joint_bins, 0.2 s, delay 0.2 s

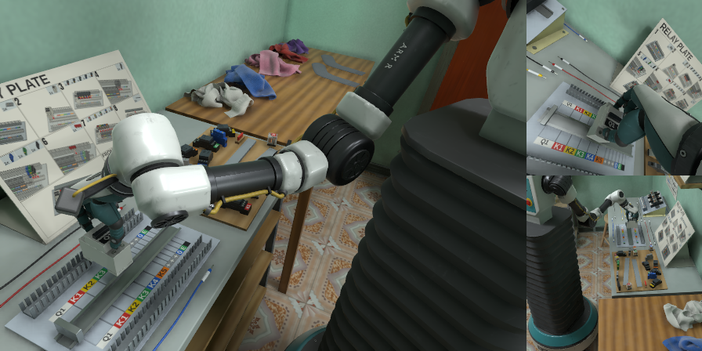R joints 25 5 74 -28 -81 63, 535 -364 901, 0 0 -100, 44 -90 0, 25, tips 15 18 124, 14 73 125, 6 44 63, -10 43 56, -22 42 51. Torso joints 441. Base. Camera 599 80 1322, -55 -61 -57, -79 60 11

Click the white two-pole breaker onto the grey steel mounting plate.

139 122 99 119 143 138 27 128 128 128 128 128 128 128 128 128 128 128 128 128 128 128 128 128 128 128
